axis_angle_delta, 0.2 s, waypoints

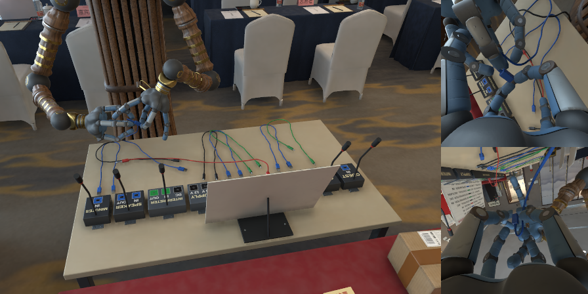R 521 -11 194, 15 99 -8, -49 14 86, 38, tips 0 -29 179, 28 0 179, 0 28 179, -29 0 179. L 525 33 176, 17 -56 -81, -98 -10 -14, 5, tips 0 12 160, 116 0 177, -1 -13 160, -115 0 177. Base. Camera 1769 147 965, -79 15 -60, 18 98 0

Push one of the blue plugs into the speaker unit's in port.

right position: 0.0 0.9 0.4; rotation: 0.00 0.81 -0.59 8.9; gripper: 3.8; thumb: 0.0 0.0 0.0; index: 0.0 0.0 0.0; middle: 0.0 0.1 0.0; ring: 0.0 0.0 0.0
left position: 0.0 0.0 0.0; gripper: 0.0; thumb: 0.0 -1.4 -1.1; index: 0.0 0.0 0.0; middle: 0.1 2.3 -2.0; ring: 0.0 0.0 0.0
base: 0.0 0.0 0.0
